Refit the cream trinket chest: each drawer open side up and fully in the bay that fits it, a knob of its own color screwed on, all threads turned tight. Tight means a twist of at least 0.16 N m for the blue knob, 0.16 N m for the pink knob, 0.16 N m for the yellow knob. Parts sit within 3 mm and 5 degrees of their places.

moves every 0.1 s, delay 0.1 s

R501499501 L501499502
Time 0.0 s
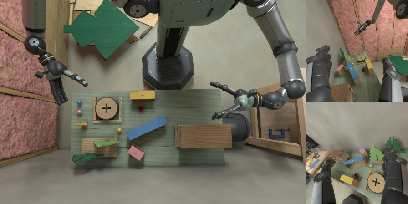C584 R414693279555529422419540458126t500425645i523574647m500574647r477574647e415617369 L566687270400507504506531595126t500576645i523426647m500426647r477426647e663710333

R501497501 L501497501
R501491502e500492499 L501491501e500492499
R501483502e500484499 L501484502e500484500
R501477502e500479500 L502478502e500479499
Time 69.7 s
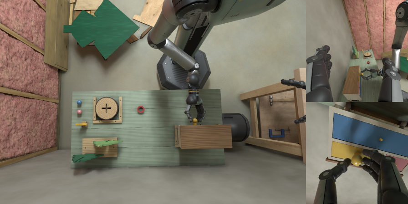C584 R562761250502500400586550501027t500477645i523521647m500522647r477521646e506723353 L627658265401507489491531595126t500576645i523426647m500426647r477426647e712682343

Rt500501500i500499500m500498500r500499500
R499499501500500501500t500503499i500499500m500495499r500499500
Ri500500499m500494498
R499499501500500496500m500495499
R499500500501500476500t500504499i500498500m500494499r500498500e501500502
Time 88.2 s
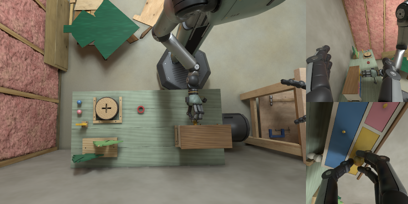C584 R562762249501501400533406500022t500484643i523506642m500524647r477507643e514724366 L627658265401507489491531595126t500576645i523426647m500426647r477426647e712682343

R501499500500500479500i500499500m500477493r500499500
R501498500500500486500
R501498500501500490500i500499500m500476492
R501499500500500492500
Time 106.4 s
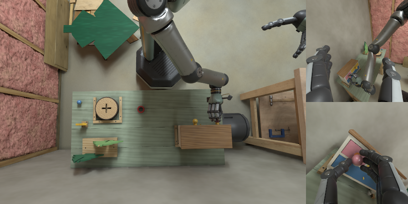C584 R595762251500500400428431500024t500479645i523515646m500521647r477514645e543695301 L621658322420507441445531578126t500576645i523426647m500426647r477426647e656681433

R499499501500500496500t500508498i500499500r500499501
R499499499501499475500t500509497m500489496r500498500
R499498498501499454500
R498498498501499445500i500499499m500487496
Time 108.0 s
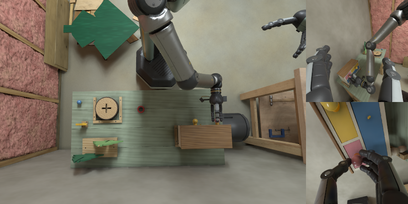C584 R595761251501501400550587501024t500478645i523514646m500521647r477513645e538691294 L621658322420507441445531578126t500576645i523426647m500426647r477426647e656681433

R498500499501500442500
R498501499500500442500
R498501499500499442500t500508498m500492498
R498501500500499443500t500502499m500497499
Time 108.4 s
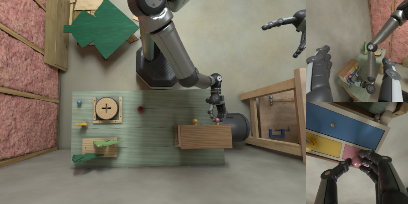C584 R594762250500501400599517501024t500479645i523513646m500521647r477512645e540695298 L621658322420507441445531578126t500576645i523426647m500426647r477426647e656681433

R499501501501500451500t500499500i500501500m500501500r500501500
R499500501500500490500i500502500
R498499501499500534500t500498500r500502500
R498498501499500554500t500498500i500502500m500501500r500502500
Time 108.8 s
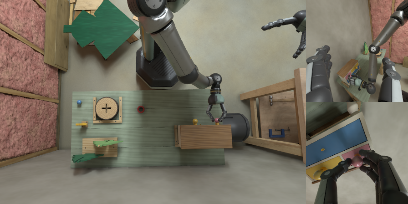C584 R594762251501501400598480501027t500478645i523514646m500523647r477513645e540696299 L621658322420507441445531578126t500576645i523426647m500426647r477426647e656681433

R498498501499500558500t500496500i500504500m500503500r500504500
R499498501500500558500t500493500i500509501m500506500r500510501
R499498500500500558500t500494500i500510501r500511501
R499498500499500557500t500497500i500508501m500502500r500509501
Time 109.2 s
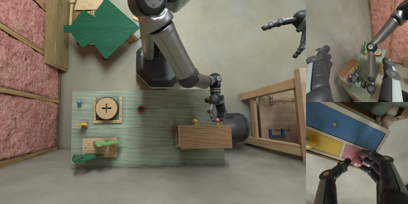C584 R594762251501501400584554501033t500475645i523518646m500525647r477517645e539693295 L621658322420507441445531578126t500576645i523426647m500426647r477426647e656682433

R499499500499500557500
R499499500499501557500r500503500
R499499500499501558500
R499499501500500557500i500501500r500501500
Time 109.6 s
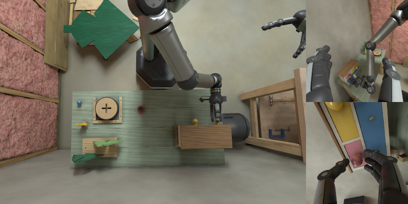C584 R594762251501500400503600500038t500471645i523526647m500527647r477526646e538691293 L621658322420507441445531578126t500576645i523426647m500426647r477426647e656682433

R499499501500500557500
R499500500499500557500
R499500500499500558500t500503500i500498500m500497500r500499501
R499500500499501557500t500506500i500495500m500494500r500496501e503503505
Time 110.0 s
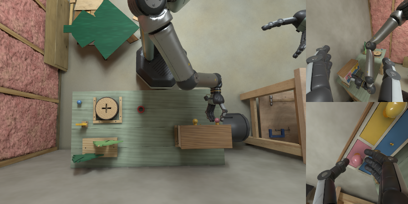C584 R595762251502501400425566499038t500471645i523527647m500527647r477527646e538692294 L621658322420507441445531578126t500576645i523426647m500426647r477426647e656682433

R499499500499501557500t500506499i500495500r500492500
R499499501499500556500t500506500i500495500m500494500r500494500
R499500501500500558500t500506500i500495500m500494500r500494500
R498500500500500557500t500501500i500499500m500498500r500499500
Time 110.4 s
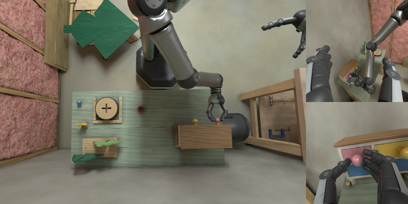C584 R595762251501500400401485499026t500477645i523521647m500522647r477520647e540693296 L621658322420507441445531578126t500576645i523426647m500426647r477426647e656682433

R498500500499500549500t500504498i500499499m500497498r500499499
R498499500500500508500t500507497i500498499m500495498r500498499
R499498500501500465500t500509497i500497499m500494498r500496499
R499498499501500445500r500497499
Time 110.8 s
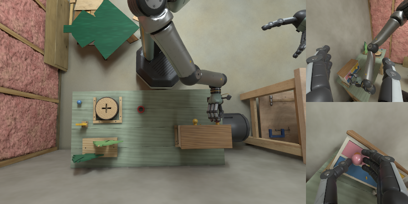C584 R595762251501501400413450498024t500480644i523519646m500522647r477518646e540694297 L621658322420507441445531578126t500576645i523426647m500426647r477426647e656682433

R498498500500500442500i500497499m500492498r500497499
R498498500500500442500t500507498m500491498
R498498500501500442500i500498500r500498500
R498499500501500442500
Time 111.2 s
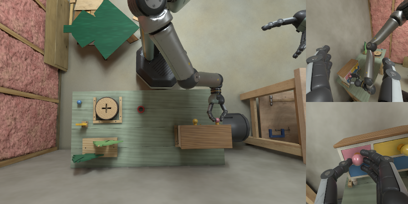C584 R595762251501501400406534499023t500481644i523516645m500522647r477515645e538692294 L621658322420507441445531578126t500576645i523426647m500426647r477426647e656682433

R497499500501500442500t500508497i500499500m500491497
R497499500501500442500i500499500r500499500
R497499500500500442500
R497500500500500443500
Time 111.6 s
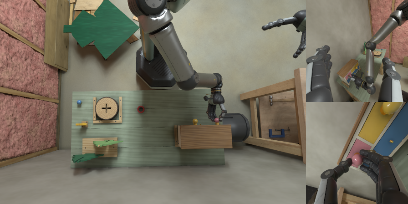C584 R595761251501501400456590501023t500480644i523515645m500521647r477514645e538691292 L621658322420507441445531578126t500576645i523426647m500426647r477426647e656682433

R497500500501500442500
R497500500501500442500
R497501500500500443500
R497501500500499443500
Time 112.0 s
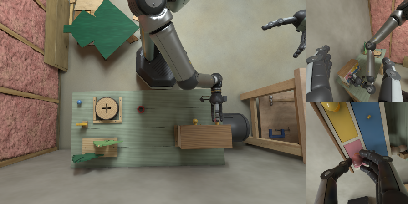C584 R595761251501501400550587501023t500480644i523515645m500521647r477513645e539692294 L621658322420507441445531578126t500576645i523426647m500426647r477426647e656682433

R497501500501499442500
R498501500501500442500e502511513
R498502500501500443500t500507498m500493499
R499502500500499443500t500502500m500498500
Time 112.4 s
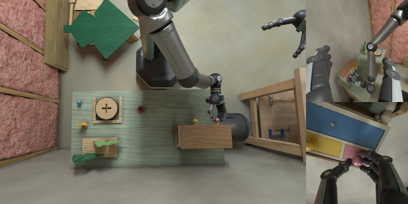C584 R594761251501501400598518501023t500480644i523515645m500521647r477513645e540695298 L621658322420507441445531578126t500576645i523426647m500426647r477426647e656682433

R499502500500500450500t500499500m500501500
R499501500500500490500i500501500r500501500
R498499500500500534500t500499500i500502500r500502500
R498498500499500554500t500499500m500501500
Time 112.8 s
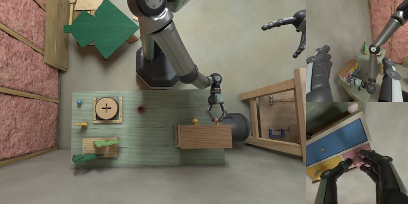C584 R594762251501501400598480501026t500479645i523515645m500523647r477514645e540696299 L621658322420507441445531578126t500576645i523426647m500426647r477426647e656682433

R498498500499500558500t500497500i500504500m500503500r500504500
R499498501500500557500t500492500i500509501m500506500r500510501
R499498500500500557500i500509501m500505499r500510501
R499499501499500557500t500495500i500507501m500502499r500508501
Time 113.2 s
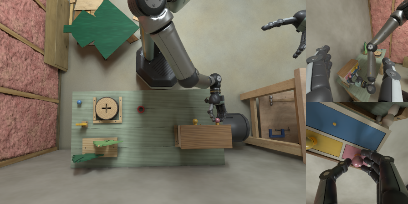C584 R594762251501501400579562501034t500474645i523521646m500527647r477520646e539692294 L621658322420507441445531578126t500576645i523426647m500426647r477426647e656682433

R499499500499500558500r500505501
R499499500500501558500i500502500m500499500
R499499500500501557500
R499499501499500557500i500501500r500501500
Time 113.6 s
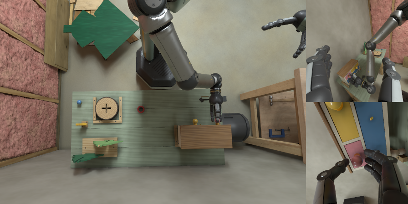C584 R594762251501501400502600501038t500471645i523526646m500527646r477526647e538691292 L621658322420507441445531578126t500576645i523426647m500426647r477426647e656682433

R499499500499500556500
R499500500499500557500
R499500501500500558500
R499500501500500556500
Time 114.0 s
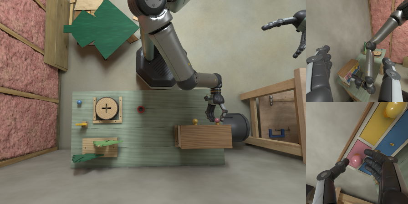C584 R595762251501500400432574499038t500471645i523526646m500527646r477527647e538692293 L621658322420507441445531578126t500576645i523426647m500426647r477426647e656682433

R499499500499500557500t500502500i500499500m500499500r500498500e504503506
R499499500499500557500t500505500i500496500m500495500r500495500
R498500500499500557500t500508500m500492500r500495500
R498500501499500557500t500505500i500496500m500495500r500495500
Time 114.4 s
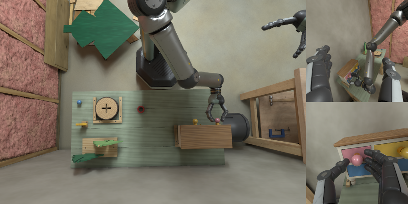C584 R595762251501501400401485498033t500474645i523524646m500525646r477524647e540693296 L621658322420507441445531578126t500576645i523426647m500426647r477426647e656682433

R498500501499500554500t500505500i500496500m500495500r500495500
R499499501499500533500t500505500i500496500m500499500r500495500
R499499500500501511500t500499500i500496500
Rt500501499i500501500m500498499r500499499
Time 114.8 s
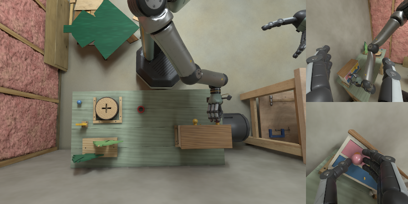C584 R595762251501501400428430498025t500479645i523520646m500522647r477519647e542695300 L621658322420507441445531578126t500576645i523426647m500426647r477426647e656682433

Rt500505498i500499500m500496499r500498499
R499498500500500495500t500509497i500498499m500494498r500497498
R499497499500499475500t500509497i500497499r500497499
R499497499500499454500i500497499m500493498r500497499
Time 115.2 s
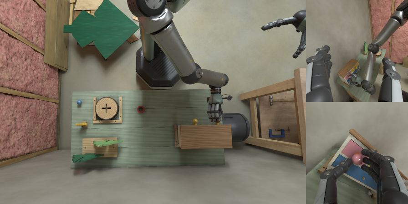C584 R595762251501501400424435499024t500481644i523518646m500522647r477516645e542694299 L621658322420507441445531578126t500576645i523426647m500426647r477426647e656682433

R499497499500500444500t500507498m500492498
R498497499501500442500
R498497499501500443500
R498497499501500443500
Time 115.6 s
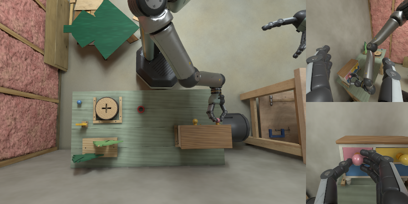C584 R595762251501501400400503499023t500481644i523516645m500522647r477514645e539693295 L621658322420507441445531578126t500576645i523426647m500426647r477426647e656682433

R498497499500500442500
R497498499500500442500t500507498
R497498499501500441500
R497499499501499442500
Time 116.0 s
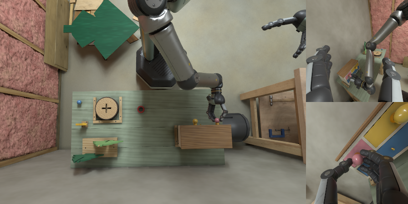C584 R595761251501501400437578500023t500481644i523516645m500522647r477514645e538691293 L621658322420507441445531578126t500576645i523426647m500426647r477426647e656682433

R496500499501499442500
R496499499501500442500
R497500499501500443500
R497501499500500442500
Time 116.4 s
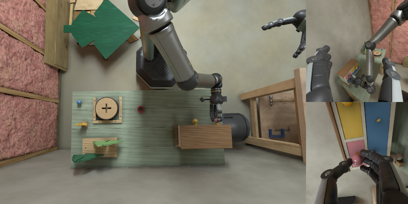C584 R595761251501501400520598501023t500481644i523516645m500522647r477514645e538690292 L621658322420507441445531578126t500576645i523426647m500426647r477426647e656682433

R497501499501500443500e504508511
R498501499501500442500i500499500m500492498r500499500
R498501499501499443500
R499502499501499442500t500506498m500494499
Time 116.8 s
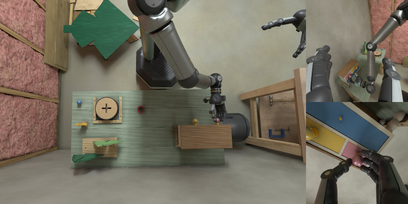C584 R594761250501501400593538501023t500481644i523516645m500522647r477514645e540693296 L621658322420507441445531578126t500576645i523426647m500426647r477426647e656682433

R499502500501500442500t500502500m500498500r500501500
R499501500500500450500t500499500i500501500m500501500
R500501500499499491500i500502500r500502500
R500500500499499534500t500499500m500501500r500502500
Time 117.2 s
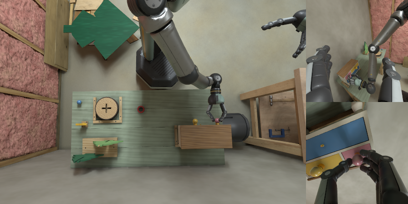C584 R594761250501501400594466501025t500480645i523516645m500523647r477514645e540697301 L621658322420507441445531578126t500576645i523426647m500426647r477426647e656682433

R499499500499500554500t500499500i500503500m500501500r500502500
R498498500499501557500t500497500i500504500m500503500r500504500
R498498501500500558500t500493500i500507501m500506500r500509501
R499498500500500558500t500492500i500507501r500509501
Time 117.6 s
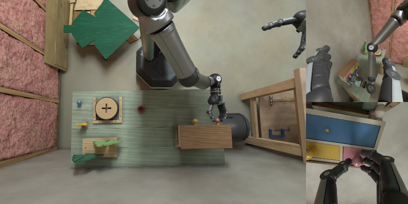C584 R594761250501500400590543501030t500477645i523519645m500525647r477517645e539692295 L621658322420507441445531578126t500576645i523426647m500426647r477426647e656682433

R499499500499500558500t500495500i500506501m500502500r500508501
R499499500499500557500
R499499500499501557500m500498500
R499499501499501557500
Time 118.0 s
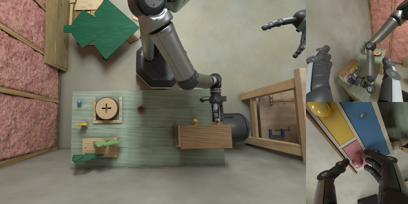C584 R594761250502501400535594501039t500471645i523525646m500528647r477525646e538691293 L621658322420507441445531578126t500576645i523426647m500426647r477426647e656682433

R499499501499500558500i500501500
R499499500499500557500
R499499500499500557500
R499500500499501558500t500502500i500499500m500498500r500500501
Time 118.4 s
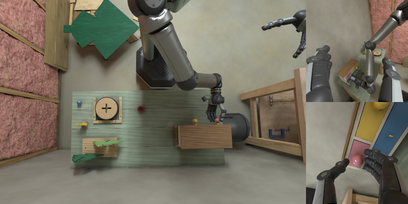C584 R595761250502500400442581499037t500471645i523527646m500527647r477526646e538691293 L621658322420507441445531578126t500576645i523426647m500426647r477426647e656682433

R499500500499501557500t500505500i500495500m500494500r500496501
R499500501499500557500i500492500r500492500e504503506
R499499501499500557500t500505500i500496500m500494500r500495500
R499500500499500557500t500505500i500495500m500494500r500495500
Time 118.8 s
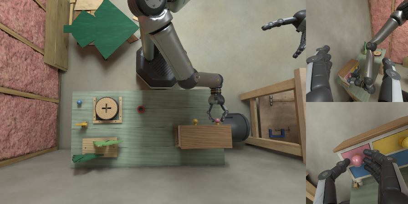C584 R595761250502500400400507498029t500475645i523522646m500522647r477522647e539693295 L621658322420507441445531578126t500576645i523426647m500426647r477426647e656682433

R498500500499501556500t500505500i500496500m500499500r500496500
R498499500499501549500t500501500i500499500m500498499r500499500
R499499500500500510500t500504498i500500499m500496498r500499499
R499498500501500466500t500507497i500498499m500493498r500498499
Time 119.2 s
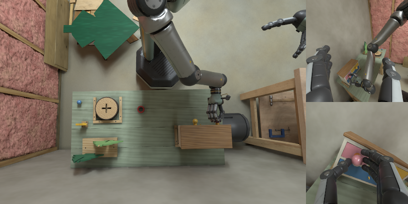C584 R595762250501500400420441499026t500478645i523518646m500522647r477518647e542694299 L621658322420507441445531578126t500576645i523426647m500426647r477426647e656682433

R498498500501500445500t500509497r500497499
R498499500501500441500t500506498
R499499500501500441500t500506498m500492498
R498499500501500443500
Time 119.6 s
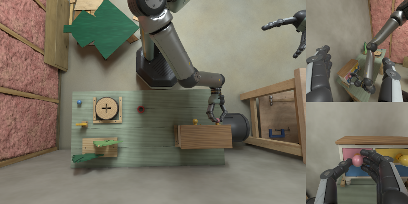C584 R595761250501501400401513499023t500480644i523517645m500522647r477516646e539692294 L621658322420507441445531578126t500576645i523426647m500426647r477426647e656682433

R498499500501499442500t500507498i500498499m500490497r500498499
R498499500501499443500
R498499500501500443500i500498500
R498499500501500442500r500499500
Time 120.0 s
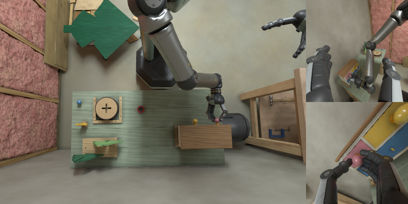C584 R595761250502501400438578500023t500480644i523515645m500521647r477515645e538691292 L621658322420507441445531578126t500576645i523426647m500426647r477426647e656682433

R499499500501500442500
R499499500501500442500
R499499500500500443500
R498499500500500442500
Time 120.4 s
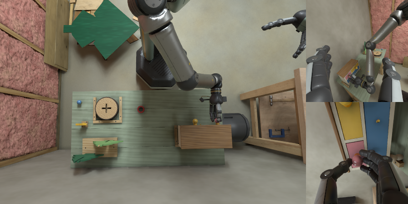C584 R595761250501501400531595501023t500480644i523514645m500521647r477514645e538691293 L621658322420507441445531578126t500576645i523426647m500426647r477426647e656682433

R498499500501500442500e503507509
R498499500501500443500
R498499500500499443500
R499500500500500443500t500505499m500492498
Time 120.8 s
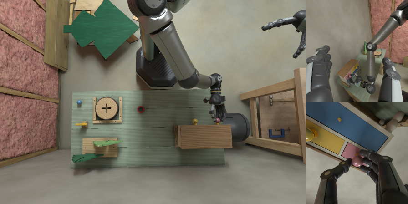C584 R594761250501501400592538501023t500481644i523514645m500521647r477514645e540694296 L621658322420507441445531578126t500576645i523426647m500426647r477426647e656682433

R499500500501500442500t500502500m500497500
R499499500501500450500t500499500m500501500
R498499500500500491500i500501500r500501500
R498499500499500534500i500502500m500501500r500502500
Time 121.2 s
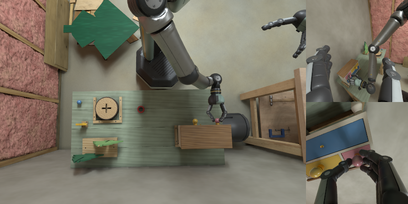C584 R595762250501501400594466500025t500479645i523514645m500522647r477514645e540697300 L621658322420507441445531578126t500576645i523426647m500426647r477426647e656682433

R498499500499500554500t500499500m500501500
R498498500499500557500t500497500i500504500m500503500r500504500
R499498500499500558500t500493500i500509501m500506500r500509501
R499498500499500557500i500509501m500504499r500509501
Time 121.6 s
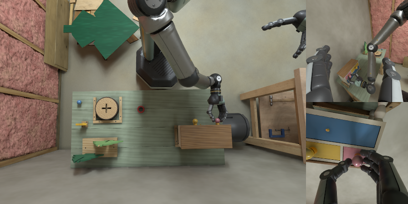C584 R594761250501500400590544501029t500477645i523517645m500525647r477517645e539692295 L621658322420507441445531578126t500576645i523426647m500426647r477426647e656682433

R499499501500500557500i500508501m500502499r500508501
R499498500500500557500
R499498500499500556500
R499499500499500557500
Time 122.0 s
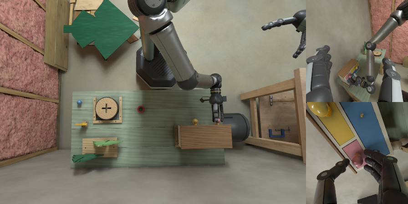C584 R595761250502501400525597501038t500472645i523526646m500528646r477526646e538690292 L621658322420507441445531578126t500576645i523426647m500426647r477426647e656682433

R499500500499501558500
R499499500499501558500m500499500
R499499501499500557500
R499500500499500558500
